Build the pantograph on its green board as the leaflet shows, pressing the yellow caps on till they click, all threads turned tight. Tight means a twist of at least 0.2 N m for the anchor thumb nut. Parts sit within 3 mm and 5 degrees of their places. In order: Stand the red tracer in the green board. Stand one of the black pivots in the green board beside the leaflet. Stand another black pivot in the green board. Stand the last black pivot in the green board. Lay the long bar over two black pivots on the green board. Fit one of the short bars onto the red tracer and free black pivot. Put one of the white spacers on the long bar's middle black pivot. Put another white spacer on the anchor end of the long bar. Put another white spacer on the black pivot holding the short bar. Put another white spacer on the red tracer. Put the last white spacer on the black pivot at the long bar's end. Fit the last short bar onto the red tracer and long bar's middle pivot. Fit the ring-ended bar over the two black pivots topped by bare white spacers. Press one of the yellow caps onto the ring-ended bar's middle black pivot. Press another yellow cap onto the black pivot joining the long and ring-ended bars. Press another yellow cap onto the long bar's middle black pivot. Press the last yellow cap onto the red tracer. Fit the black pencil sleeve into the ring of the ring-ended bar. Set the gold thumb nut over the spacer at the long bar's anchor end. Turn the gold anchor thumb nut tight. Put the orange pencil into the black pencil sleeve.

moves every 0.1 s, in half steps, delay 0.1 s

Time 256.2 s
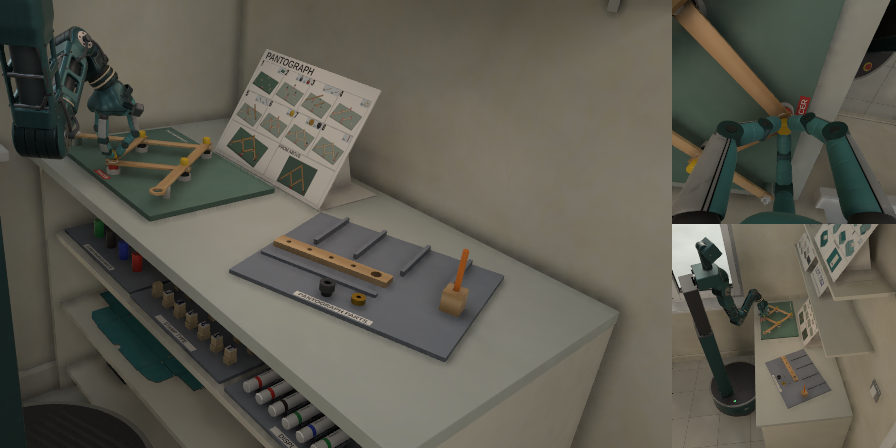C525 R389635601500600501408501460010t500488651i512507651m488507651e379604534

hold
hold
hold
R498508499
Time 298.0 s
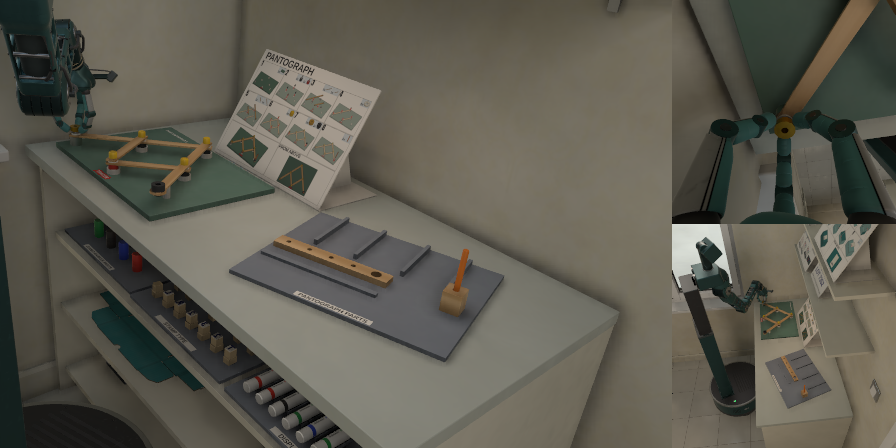C525 R354636639499600500502500400024t500481653i518510653m482510653e370593559

R501502498498542499500t500504498i496498498m506496497
R501502498500576500500t500507496i491495495m513492495
R500502497500592500500t500512493i486492491m518489491
R500500500500596500500i487493493m516491492
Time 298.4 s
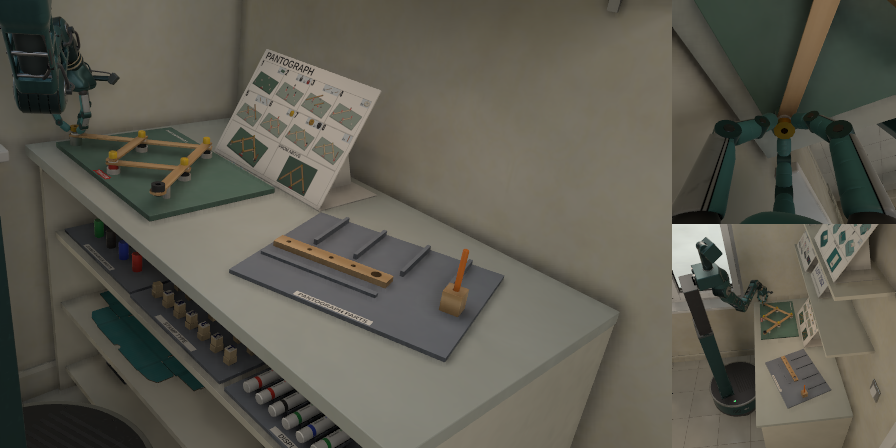C525 R355636639500600500472500404021t500482653i516509652m482510653e368592560

R500500500500596500500t500513494i486492492m517490491
R500500500500594500500i485492492
R499500502498594499500
R499498502498588499500t500509496i488494494m514492493
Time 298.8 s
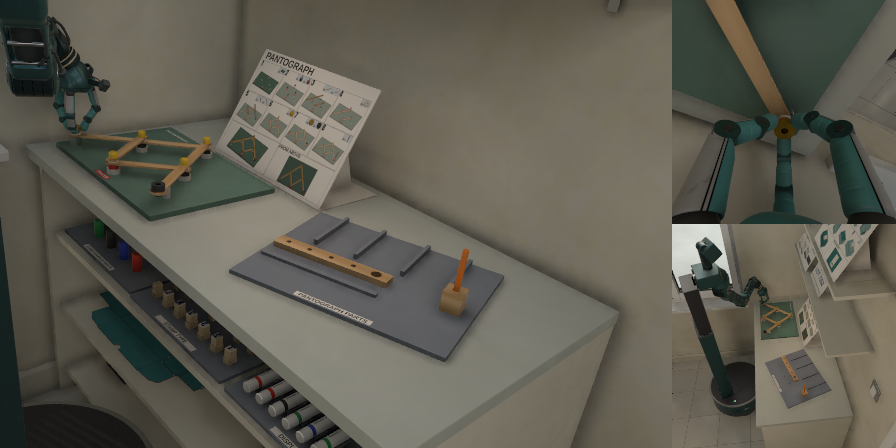C525 R355636639499600500416500446020t500483652i516509652m483510653e362585567

R499498502501554498500t500503499i496498498m505497498
R500500503500510500500t500499500i501500500m499500500
R499500502500460500500t500499500m499501500
R500500500500422500500t500498500i501500500m498501500
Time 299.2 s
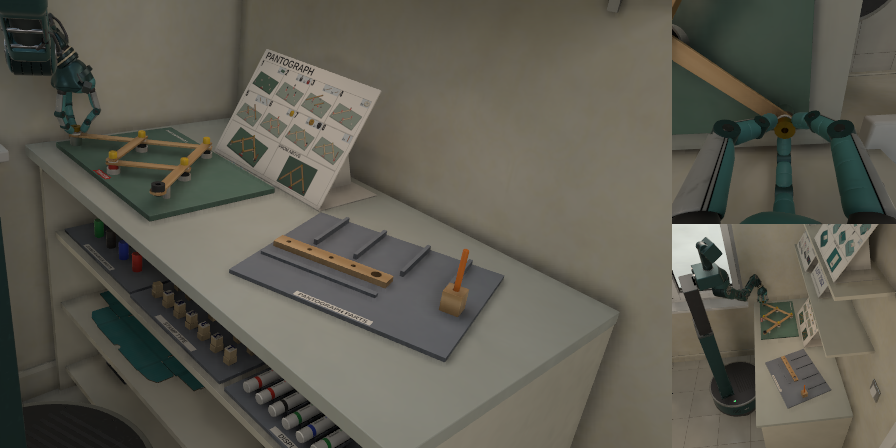C525 R355636639500600500402500483022t500482653i517510652m483510653e360578574

R500500500500406500500t500498500i501501500m498501500
R502500501502404501500t500497500i502501500m497502500
R501500498502404501500
R501500498500404500500
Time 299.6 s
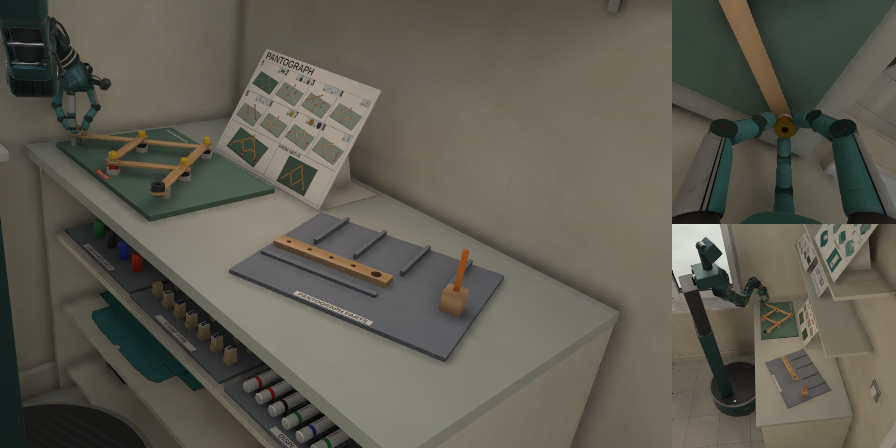C525 R354636639500600500432500427027t500479653i519511653m480511653e364588565

R500500500500404500500t500499500
R502500501500412500500t500504500i497498500m503498500
R503500500500446500500t500506500i495497500m505497500
hold
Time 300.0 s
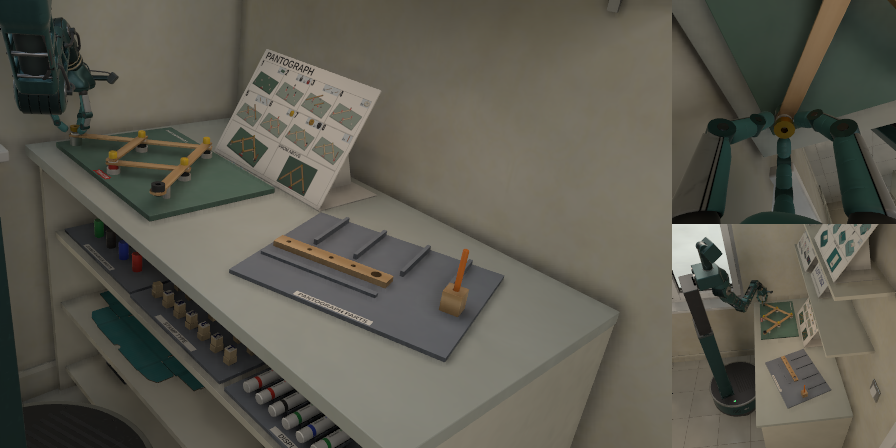C525 R354636639500600500500500400027t500479653i519511653m480511653e370593559

R501500498500502500500t500503500i495497500m501499500
R501502498500512500500t500505498i494497497m507496497
R501502498500544500500t500510495i488493493m513492493
R500502500500576500500
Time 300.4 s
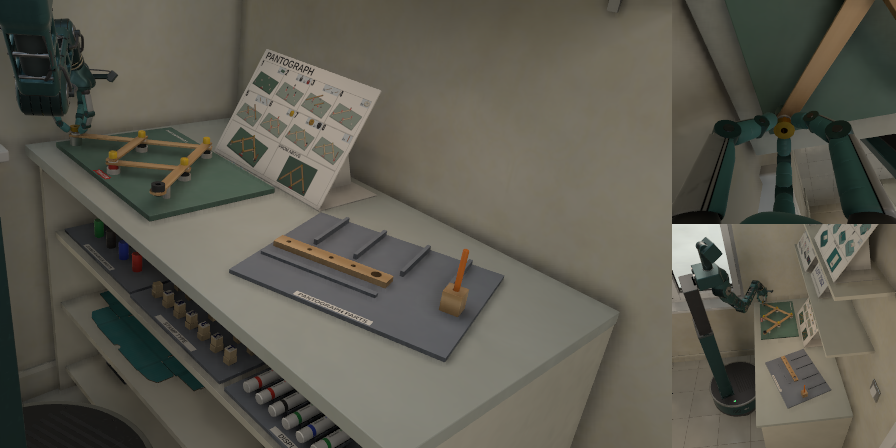C525 R355636639500600500495500400022t500482653i516509653m482511653e369592559

R498500499500592500500t500510495m514492493
R498500499500596500500t500511495i487493493m515491492
R499500502500596500500t500512494i485492492m517490491
R499500502500594500500i484491491
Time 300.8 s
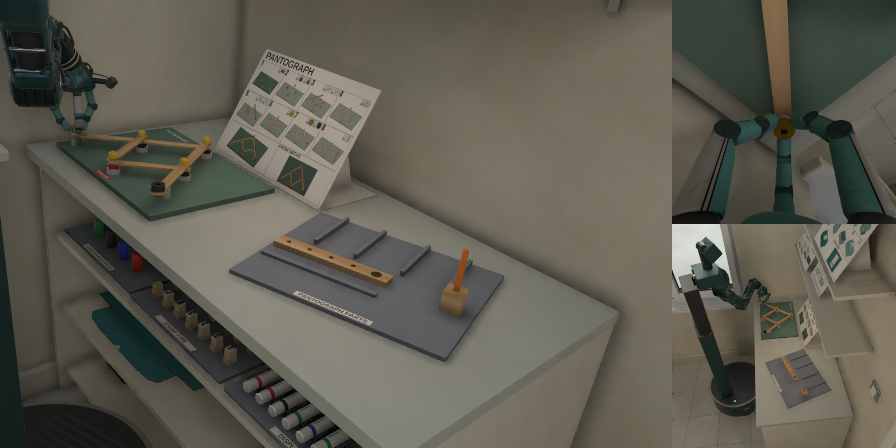C525 R355636639500600500440500420020t500483652i516509652m482510653e365589563

R499498502500594500500t500512494
R499498502500588500500t500509496i488493494m513492494
R498498503498554499500t500503499i496498498m505497498
R498498503500510500500t500499500i501500500m499500500
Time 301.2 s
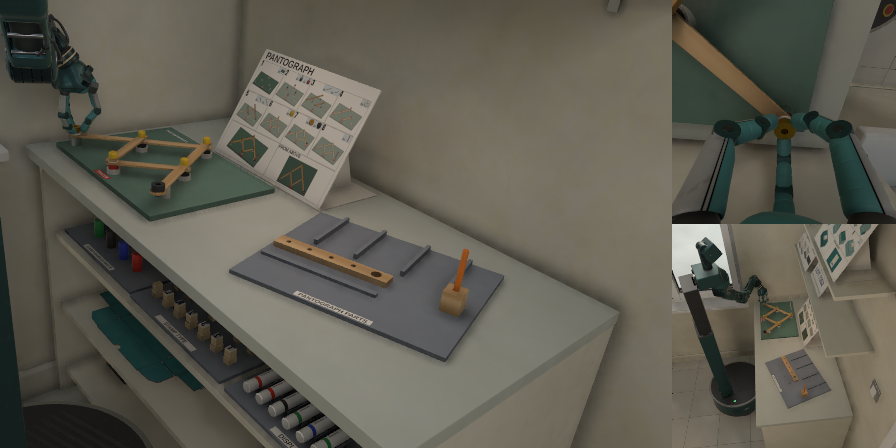C525 R355636639500600500403500477020t500483652i516509652m482510653e360580573

R498500503500460500500t500499500m499501500
R499500502500422500500t500498500i501500500m498501500
R500500500500406500500i501501500m498501500
R500500500500404500500t500497499i502501499m497502500
